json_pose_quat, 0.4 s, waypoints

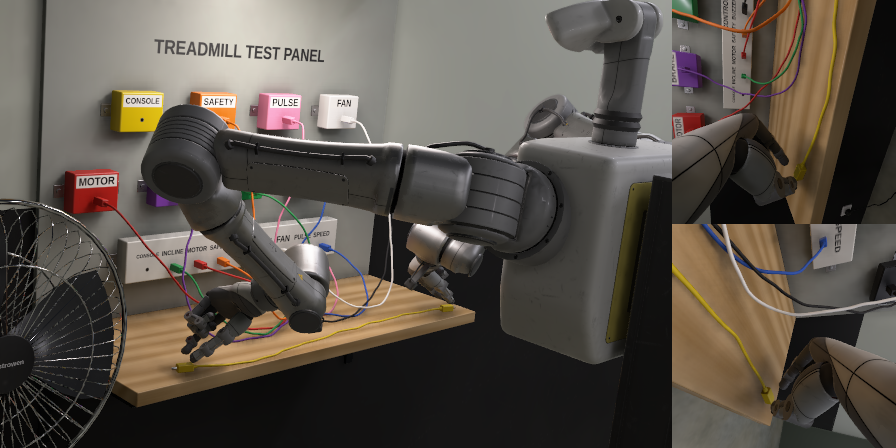R 593 -341 35, -16 -69 -71, 97 -24 1, 9, tips 16 33 135, 17 68 135, 7 47 80, -11 44 71. L 569 318 34, 17 69 -71, -97 24 0, 9, tips 16 -32 134, 16 -68 135, 7 -47 80, -11 -43 71. Base. Camera -646 1217 588, 70 -69 -21, -68 -72 10
{"right": {"position": [0.593, -0.341, 0.035], "rotation": [0.239, 0.728, 0.568, -0.299], "gripper": 0.009, "thumb": [0.016, 0.033, 0.135], "index": [0.017, 0.068, 0.135], "middle": [0.007, 0.047, 0.080], "ring": [-0.011, 0.044, 0.071]}, "left": {"position": [0.569, 0.318, 0.034], "rotation": [0.302, -0.570, 0.727, 0.235], "gripper": 0.009, "thumb": [0.016, -0.032, 0.134], "index": [0.016, -0.068, 0.135], "middle": [0.007, -0.047, 0.080], "ring": [-0.011, -0.043, 0.071]}, "base": [0.000, 0.000, 0.000]}

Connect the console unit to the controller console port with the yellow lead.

{"right": {"position": [0.593, -0.348, 0.015], "rotation": [0.239, 0.730, 0.567, -0.297], "gripper": 0.001, "thumb": [0.017, 0.039, 0.135], "index": [0.017, 0.064, 0.135], "ring": [-0.011, 0.043, 0.071]}, "left": {"position": [0.571, 0.324, 0.014], "rotation": [0.303, -0.570, 0.727, 0.233], "gripper": 0.003, "thumb": [0.017, -0.036, 0.134], "index": [0.017, -0.063, 0.135]}}
